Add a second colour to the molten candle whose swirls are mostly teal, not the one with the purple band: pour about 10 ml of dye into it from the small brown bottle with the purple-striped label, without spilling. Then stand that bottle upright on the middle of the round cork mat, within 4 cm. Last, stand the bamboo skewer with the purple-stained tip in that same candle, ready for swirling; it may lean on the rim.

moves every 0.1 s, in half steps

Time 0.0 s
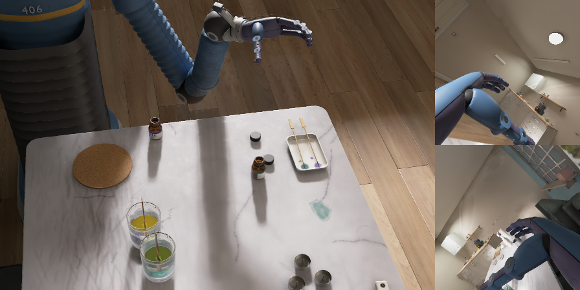C547 R376721464598491480480499402116t515473639i523611642m506611642r489611637e236793537 L545735552534493406410528466116t515527639i523389642m506389642r489389637e484854647

R499496501 L499496501
hold
Lr500512501
Lr499550491
Li501500500r500571464
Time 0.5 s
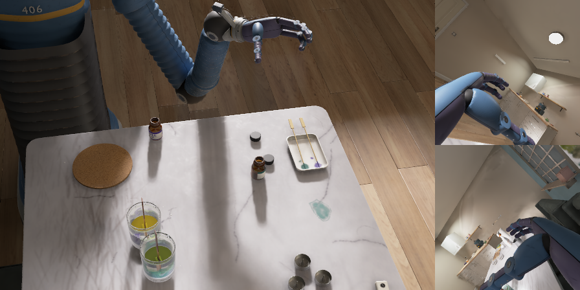C547 R377721463598491480480499402116t515473639i523611642m506611642r489611637e236793537 L545735552534493406410528466116t515527639i523389642m506389642r489428633e484854647

Lr502558437
L500496503r502525448
hold
Lr501500493
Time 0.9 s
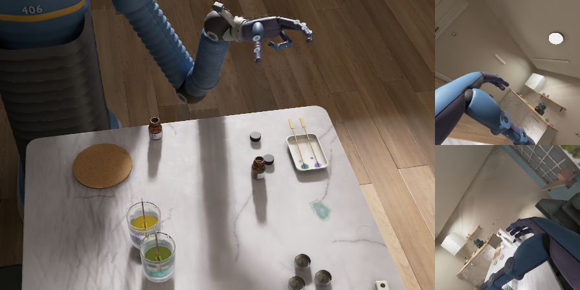C547 R376721463598491480480499402116t515473639i523611642m506611642r489611637e236793537 L546735552534493406410528466116t515527639i524389642m506389642r491468572e485854647

L499498501
R500498503 L499498499501504499500t500497501i500504500m500504500
L497500494504510499500t500494502i500507500m500507500
R500496503 L497500489507516499500t500491502i500509500m500510500
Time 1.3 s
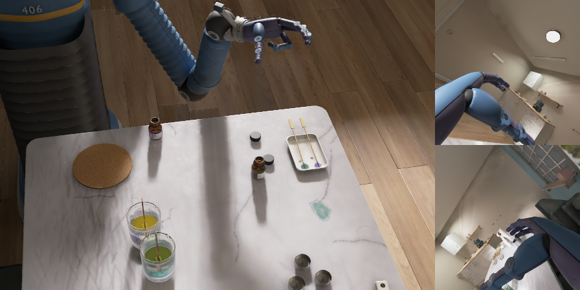C547 R377721464598491480480499402116t515473639i523611642m506611642r489611637e236794537 L545736551529495405409529470113t515523640i524395642m506395642r491469571e486853650

L494500483510522496500t500489502i500510500m500510500
L494502480513528496500t500490503i500510500m500510500
L491504480514532494500t500490501i500510500m500510500e570454583
L487506482514534494500t500489500i500510500m500511500e571446590
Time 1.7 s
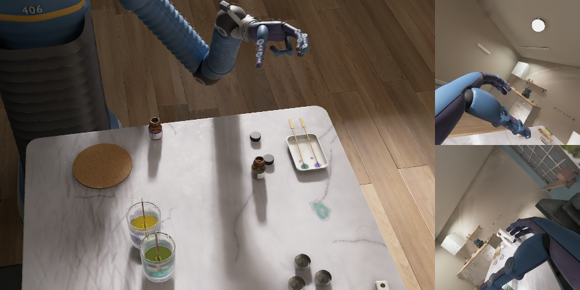C547 R377721464598491480480499402116t515473639i523611642m506611642r489611637e236794537 L543737546512502401406533489088t515510644i524407642m506407642r491469571e498846663

L484508485516534496500t500490498i500511500m500511500e567440589
L479510487516534496500i500505500m500505500e560436584
L473512490516534496500t500494498i500505500m500505500e556434583
L469516492514534494500t500494499e553430580
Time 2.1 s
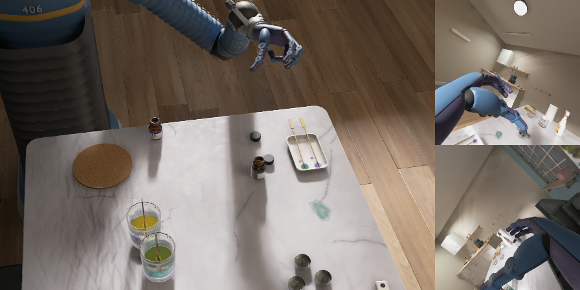C547 R377721464598491480480499402116t515473639i523611642m506611642r489611637e236793537 L537742543485515402409536520068t515500643i524418642m506418642r491469571e511833682

L465518493514534494500t500501500i500505500m500504500r500500499e551424579
L462522493516534496500t500492502i499507499m500507499r500500497
L458524495516534496500t500497501i500501500m500501500r500500499
L455526495514534494500t500491501i500502499m500502499r500500499
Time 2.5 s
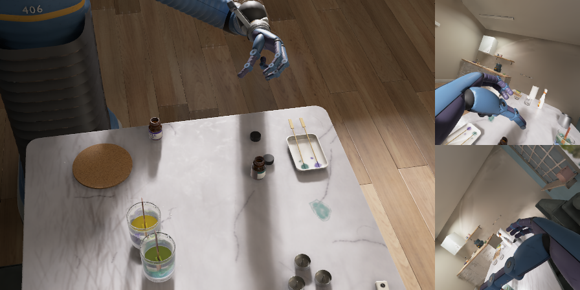C547 R377721464598491480480499402116t515473639i523611642m506611642r489611637e236794537 L527748541462526411418536545058t515495644i524422642m506422642r492469569e522817697

L452530495514534494500t500503499i500497501m500496501r500500502
L448534496516532493500
L443538498517534494500r500500501
L441542498516534496500i500499500
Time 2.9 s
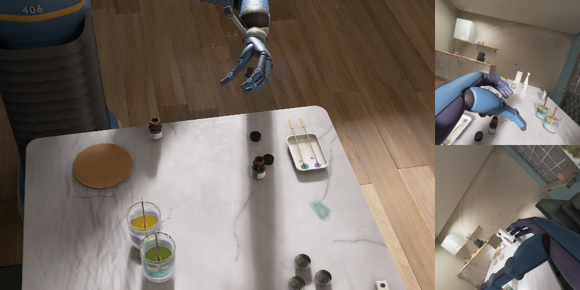C547 R377721464598491480480499402116t515473639i523611642m506611642r489611637e236794537 L515757541443537427434532568063t515498643i523420643m506419643r491469571e530799707

L441542498514534494500
L439546499514534494500
L435548500516534496500
L431552502516534496500e522468480
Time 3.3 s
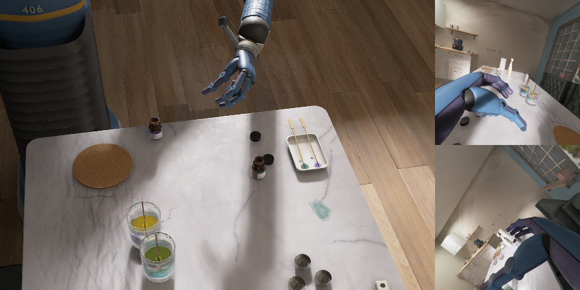C547 R377721464598491480480499402116t515473639i523611642m506611642r489611637e236794537 L501768542429546447454526585064t515498643i523420643m506419643r492469571e535789707

L428554502516534493500
L428556505516534493500
L427560506516534496500
L428558508516532496500
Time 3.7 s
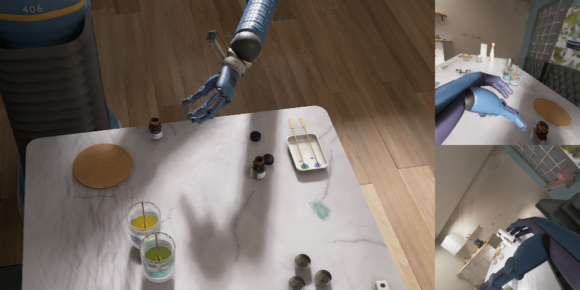C547 R377721464598491480480499402116t515473639i523611642m506611642r489611637e236793537 L486782544421554471477517596064t515498643i523420643m506419643r492469571e539784701

L431554508514530494500e528466460
L442544507510524496500e525464463
L458534506508518497500e521472470
L475520506506512497500e514482480
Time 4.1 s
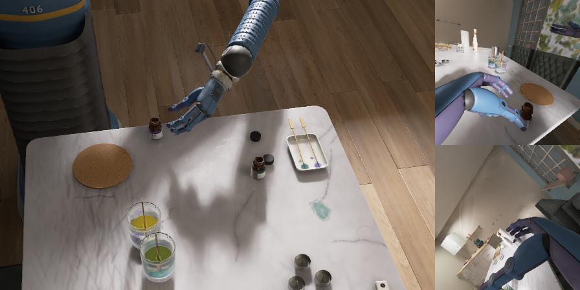C547 R377721464598491480480499402116t515473639i523611642m506611642r489611637e236794537 L475792546419558489494510599064t515498643i523420643m506419643r492469571e544778694

hold
L496496501
hold
hold
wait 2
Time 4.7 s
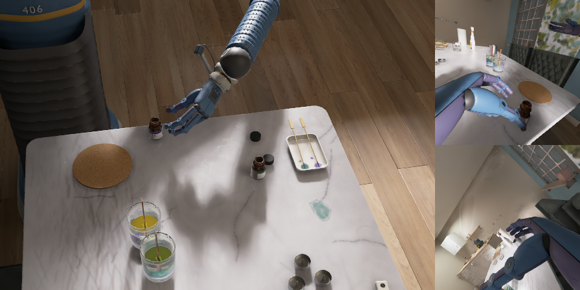C547 R377721464598491480480499402116t515473639i523611642m506611642r489611637e236794537 L474793546419558490495510599064t515498643i523420643m506419643r492469571e545777693

L497492503
hold
L497494503
hold
hold
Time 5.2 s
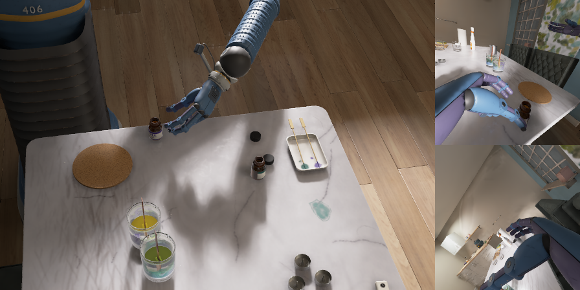C547 R377721464598491480480499402116t515473639i523611642m506611642r489611637e236794537 L474792546419558490495510599064t515498643i523420643m506419643r492469571e545777693

L490506501t500498500i500502499m500503499
L479516502m500502499
L470526502t500494501i500504499m500504499r500500497
L465532502t500498500i500502500m500502500r499500500
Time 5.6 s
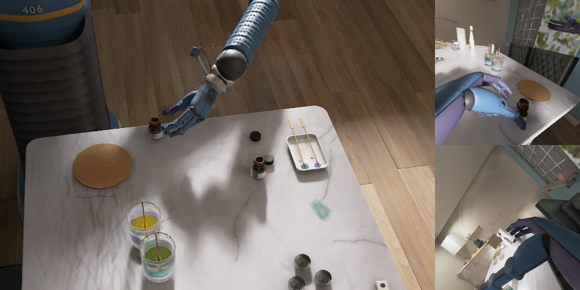C547 R377721464598491480480499402116t515473639i523611642m506611642r489611637e236794537 L471795546419558490495510599060t515496643i523422642m506422642r492469570e545776692

L463532503t500499500i500500501m501500500r500500501
L465528505t500495501i500502500m500502500r500499500
L470520504t500497500i500502500r500500501e508484489
L480512503t500495500i500505500m500504500e508484491
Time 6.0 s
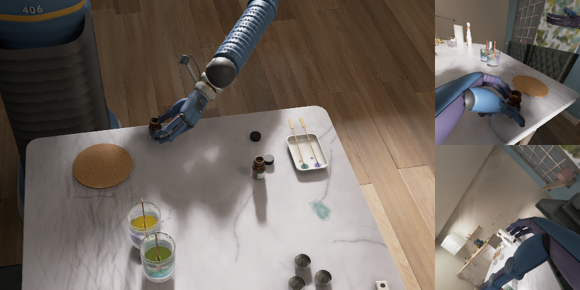C547 R377721464598491480480499402116t515473639i523611642m506611642r489611637e236794537 L464802546419558490495510599051t515491644i523425642m506425642r491468570e547774690

L489504503t500496500m500504500e506490494
Lt500499500i500504500m500504500e503496494
Lt499502500i500505500m500500501
Lt499498500i500501500r500500499
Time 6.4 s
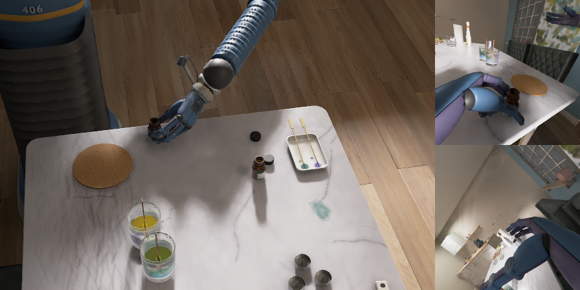C547 R377721464598491480480499402116t515473639i523611642m506611642r489611637e236794537 L463803546419558490495510599045t515488644i524428642m506428642r491469571e547773690

Lt500492501m500502499r500500498
L499492501t501487501i500502499m500504498r500500496
L499478501i499505499m500505498r500500496
L499462501i499507498m500507498r500499496
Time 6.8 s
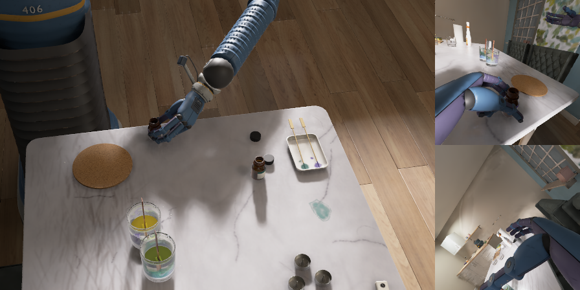C547 R377721464598491480480499402116t515473639i523611642m506611642r489611637e236794537 L463802546419558490495510599041t515483645i524428642m506427642r491468567e547772690

L497446503i499508498r500499496
L497436503r500499496
L499438501t500492501r500499497e507480493
L499450501r500499497
